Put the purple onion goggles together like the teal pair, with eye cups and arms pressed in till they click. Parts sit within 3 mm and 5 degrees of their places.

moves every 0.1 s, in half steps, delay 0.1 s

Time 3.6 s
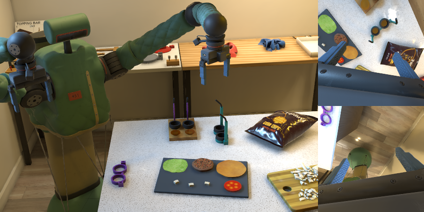C527 R384657578500600500420500440110e268633617 L547665632500600500580500560110e539629758

hold
hold
hold
L487508507500500500460
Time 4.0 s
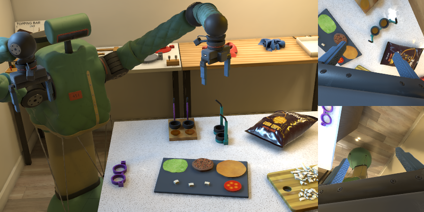C527 R384657578500600500420500439110e267634617 L547665632500600500580500560110e538629758

L476524513500498500460
L459544518500496500460
L443558522499494501500
L433570524499494501500e511514509
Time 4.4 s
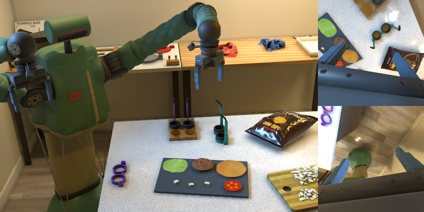C527 R384657578500600500420500440110e267633617 L539674635500600500578500563110e541631762

L431574524500496500500e508512503
L435574522500496500500e510518499
L436580521499496501460e511522494
L439582521499498501465e511522492
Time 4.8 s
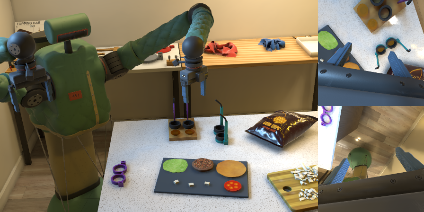C527 R384657578500600500420500440110e267634617 L524692639501600500576500565069e543633765

L442582521e511524486
L445582521e510524482
L448582518e509524477
L455574517e507524476
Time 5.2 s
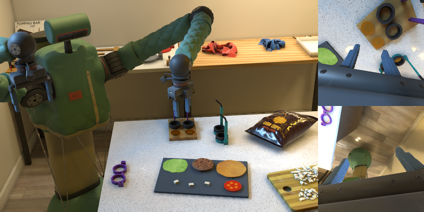C527 R384657578500600500420500439110e267633617 L511710643501600500576500565052e545637764

L466560514e506522477
L479538510
L487522507
L494508506
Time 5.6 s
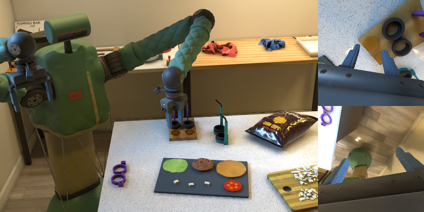C527 R384657578500600500420500440110e268633617 L506721644500600500576500565052e546640762

hold
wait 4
L501496504
hold
L500496503
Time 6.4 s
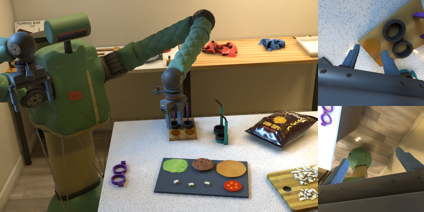C527 R384657578500600500420500440110e267633617 L505721645500600500576500565052e546640763

hold
hold
L501508501
L503518503
L503528503501500501500
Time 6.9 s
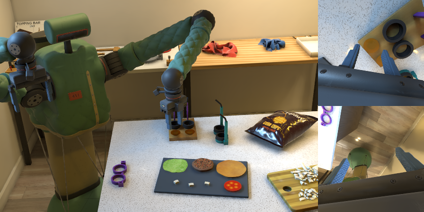C527 R384657578500600500420500440110e267633617 L506723645500600500576500565052e547641762

L504532501
L501528501e500512480
L500514503
L500502503
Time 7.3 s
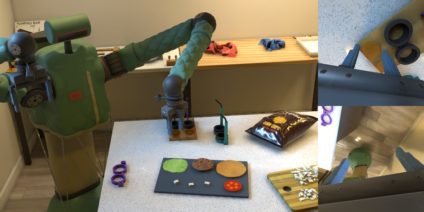C527 R384657578500600500420500440110e268634617 L506729644500600500576500565052e547643761

L500500503
L500498503500500500488
hold
hold
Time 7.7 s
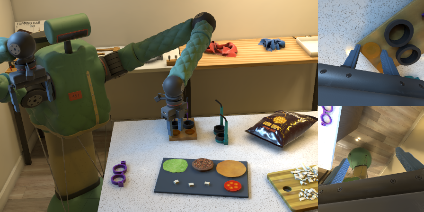C527 R384657578500600500420500440110e268634617 L506729644500600501576500565042e547643760

hold
L500498503
L500498503499500499497
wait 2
L494486500
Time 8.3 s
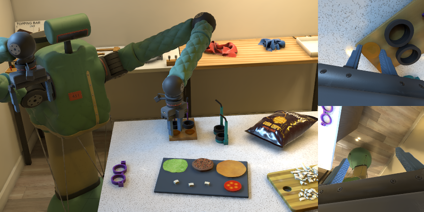C527 R384657578500600500420500440110e268634617 L506729644500600500576500565042e547643761

L483474497
L456468481
L432468463e471480433
L422474447e462480416
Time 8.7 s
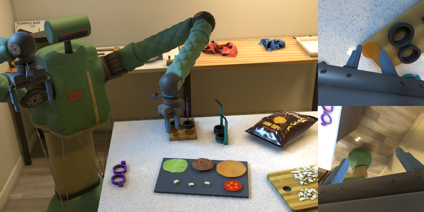C527 R384657578500600500420500440110e267634617 L497723640500600500576500565042e543639754

L422478433e458486406
L430484426499496501500e455494404
L437488425499492501500e452498404
L440490422500492500500e449502404
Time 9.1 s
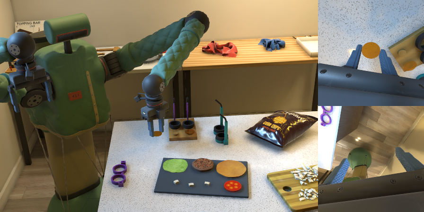C527 R384657578500600500420500439110e268633617 L483720625500600500574500567042e533635735

L441490421500492500500e447506404
L444492418499492501500e445510405
L445496416499492501500e442516408
L445496414499492499500e438520406
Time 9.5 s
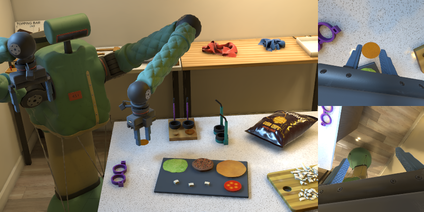C527 R384657578500600500420500440110e268633617 L470719606500600501570500572042e521635716

L449496415499494499500e435524409
L449498415497494500500e432526412
L448502416497492500500
L449508418497492500500
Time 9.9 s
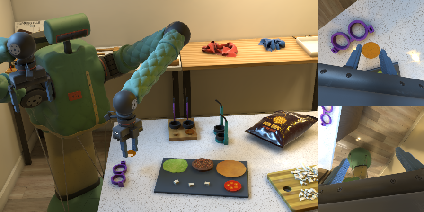C527 R384657578500600500420500440110e268633617 L459719586500600501566500575042e507639698

L458520429500494500500
L472530452
L487536476e472536460
L497528494
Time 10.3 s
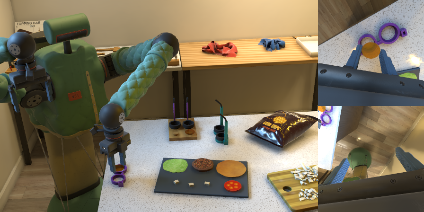C527 R384657578500600500420500439110e268633617 L450725572500600501563499578042e498645687

L499516501
L500508503497500500500
hold
hold
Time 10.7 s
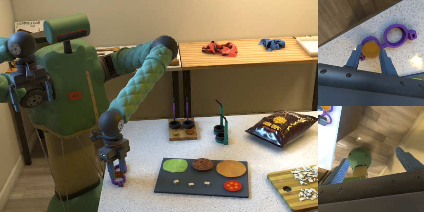C527 R384657578500600500420500440110e268633617 L450729571500600500563500578042e498646686

L500498503
hold
hold
hold
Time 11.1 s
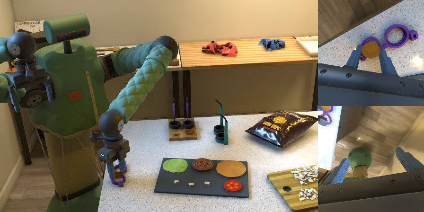C527 R384657578500600500420500440110e268633617 L450729571500600500563500578042e498646686

hold
L503502503
L503508503
L503510503
L501506504
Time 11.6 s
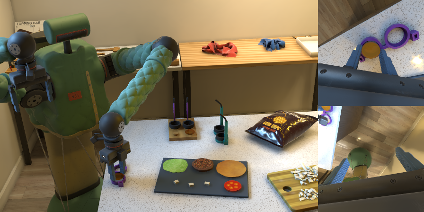C527 R384657578500600500420500440110e268633617 L450731571500600500563500578042e499647686

L500502503
L500500503500500500507
hold
hold
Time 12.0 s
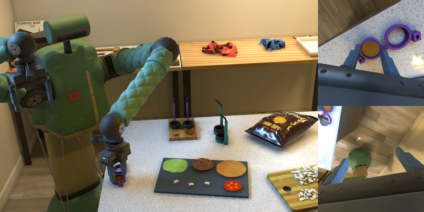C527 R384657578500600500420500440110e268633617 L450732571500600500563500578049e499648686

hold
hold
hold
L501480504
L504462510
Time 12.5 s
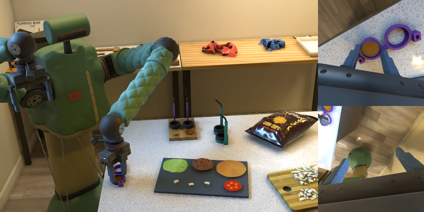C527 R384657578500600500420500440110e268633617 L451731571500600500563500578049e499647686

L521448530
L542444554500500500503e531474537
L558454572e546474553
L566470584e558482561
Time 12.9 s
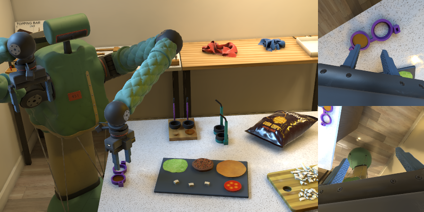C527 R384657578500600500420500439110e268633617 L459721582500600500563500578052e507639697

L569486587e561492561
L568494585e559496562
L568498585e558500564
L568498588e556502568
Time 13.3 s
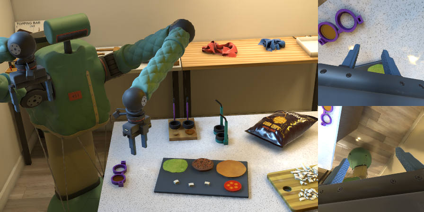C527 R384657578500600500420500440110e268633617 L473719600500600500563500578052e521635715

L569498587e553506568
L569496584e551508571
L569498584e548510571
L573500585e548512577
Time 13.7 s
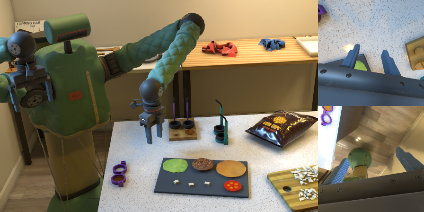C527 R384657578500600500420500439110e268633617 L489719619500600500563500578052e533635735

L577502581e545516574
L577504575e541520569
L579508571e538524569
L580508564e534526562
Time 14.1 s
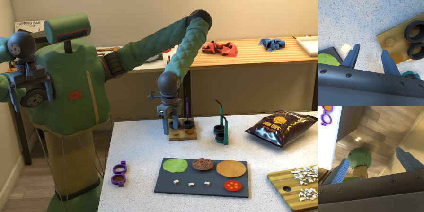C527 R384657578500600500420500440110e268633617 L508721638500600500563500578052e543638754

L576510551e528526551
L566512536e521524533
R500498503 L545510520e513520513
L530506510e507514501
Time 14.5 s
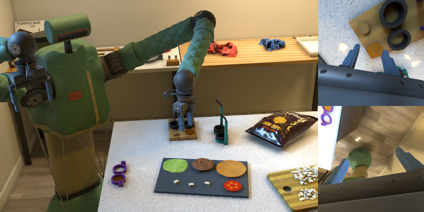C527 R384657578500600500420500440110e267633617 L520724644500600500563500578052e548642765

L513500504
L504498504
hold
hold
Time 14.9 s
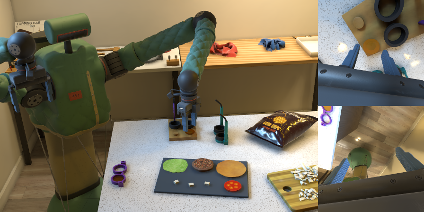C527 R384657578500600500420500440110e267634617 L522724645500600500563500578052e548642766

L500508503
L501520504
L501522504
L500516503
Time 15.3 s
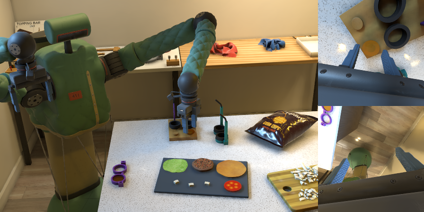C527 R384657578500600500420500439110e268633617 L522728645500600500563500578052e549644766

L500508503
hold
hold
L500496503499500501488
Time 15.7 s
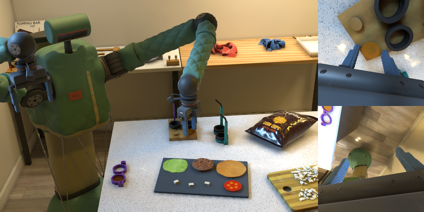C527 R384657578500600500420500440110e267634617 L522729645500600500563500578052e549645765

hold
L500498503500500500500
hold
hold
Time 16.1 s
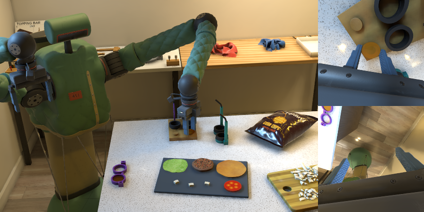C527 R384657578500600500420500440110e267633617 L522729645500600500563500578042e549645765

hold
L496484501500500500497
L486468497
L462452487e482476470
L436446476e473468453
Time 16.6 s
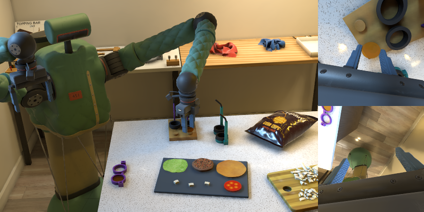C527 R384657578500600500420500440110e267634617 L516722642500600500563500578042e547641764

L421450460e468470436
L418462452e464476423
L421474449500494500500e464480421
L429482452499486501500e465484425
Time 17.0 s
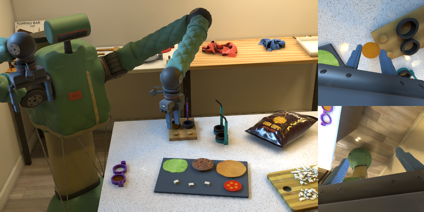C527 R384657578500600500420500440110e268633617 L500715632500600500562500579042e539634750

L444488460499478501500e466488435
L455492469500468500500e468490445
L461494472500464500500e468490448
L461496469499464501500e468488448
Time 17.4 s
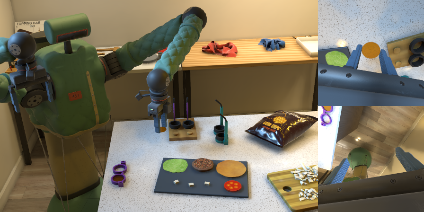C527 R384657578500600500420500439110e268633617 L489714624500600501543500590042e532630740

L459498467499464501500
L459498467499466499500
L458500466499466499500
L455500463499464501500e456494442
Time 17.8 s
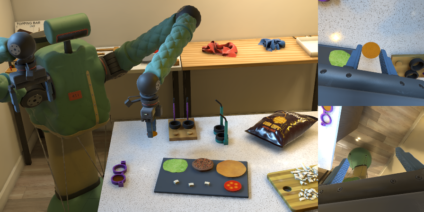C527 R384657578500600500420500440110e268633617 L480714615500600500517500599042e525626730

L452502460499464501500e452494438
L451502459500464500500e451498436
L451506456500466500500e449502435
L449506455499466501500
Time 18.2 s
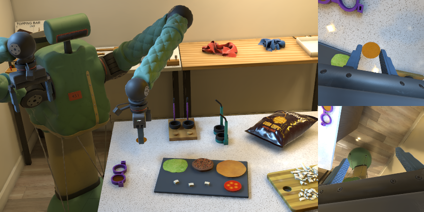C527 R384657578500600500420500440110e268633617 L469715605500600500489500599042e514623719

L452506457497464500500
L452508460499464499500
L461508466500466500500
L469510472500466500500e455506452
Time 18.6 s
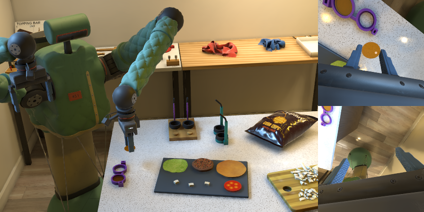C527 R384657578500600500420500439110e268633617 L459718596500600500463500593042e504622709

L466516469499472501500
L462524467497482500500
L469538474
L482542484500498500500
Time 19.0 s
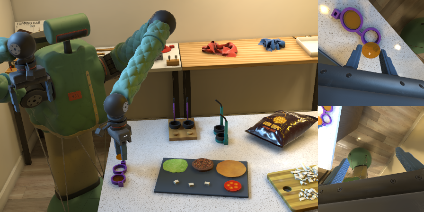C527 R384657578500600500420500440110e268633617 L451724588500600499449500586042e496624700

L493532496
L499518501
L500506503
L500502503
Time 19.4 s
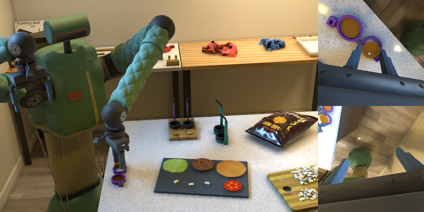C527 R384657578500600500420500440110e268633617 L450729587500600500449500586042e496627697

hold
hold
hold
hold
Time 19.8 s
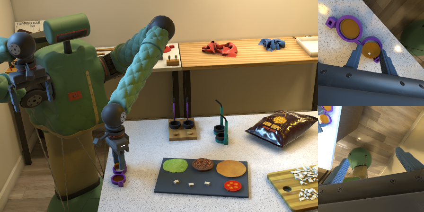C527 R384657578500600500420500440110e268633617 L450730587500600500449500586042e496627697

L500504506e492510486
L500510506499498499500
L499508504
L500504503500500500507
L500502503
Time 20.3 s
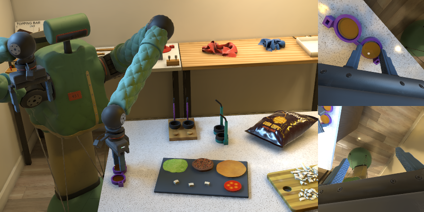C527 R384657578500600500420500440110e268633617 L450732588500600499448501586042e495627697

hold
hold
hold
hold
L501480504
